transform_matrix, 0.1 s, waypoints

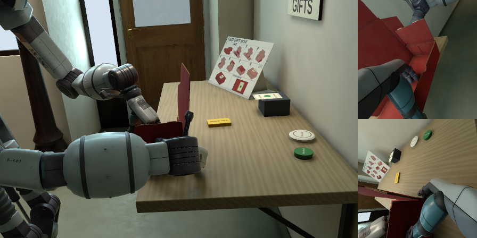R 643 -129 77, -54 82 -19, 73 35 -59, 108, tips 20 -2 153, 30 127 154, 7 125 154. L 525 31 26, -7 5 -100, -81 57 8, 111, tips 22 21 148, 30 -109 154, 5 -112 153. Base. Camera 699 -1012 517, -4 93 -36, 100 2 -7
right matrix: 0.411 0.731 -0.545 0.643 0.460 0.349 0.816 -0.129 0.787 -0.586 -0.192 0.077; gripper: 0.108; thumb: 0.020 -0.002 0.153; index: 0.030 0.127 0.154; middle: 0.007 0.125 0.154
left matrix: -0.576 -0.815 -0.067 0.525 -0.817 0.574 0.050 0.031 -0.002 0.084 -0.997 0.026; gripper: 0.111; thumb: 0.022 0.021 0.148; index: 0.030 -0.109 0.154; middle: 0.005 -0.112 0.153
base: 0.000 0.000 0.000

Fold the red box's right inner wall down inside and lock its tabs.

right matrix: 0.418 0.725 -0.548 0.643 0.461 0.350 0.815 -0.127 0.783 -0.594 -0.188 0.076; gripper: 0.099; thumb: 0.021 0.003 0.154; index: 0.030 0.124 0.155; middle: 0.006 0.119 0.155
left matrix: -0.572 -0.811 -0.120 0.521 -0.820 0.566 0.087 0.034 -0.003 0.148 -0.989 0.009; gripper: 0.074; thumb: 0.022 -0.008 0.155; index: 0.030 -0.091 0.154; middle: 0.006 -0.104 0.154
